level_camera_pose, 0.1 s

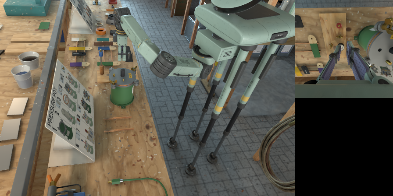R -80 695 1096, 1 100 -1, 17 -1 -99, 17. Base. Camera 879, 7 67 73, 100 -10 0
R480674524501600499517499401017 B500500500

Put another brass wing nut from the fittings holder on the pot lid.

R473681533500600500510500401017
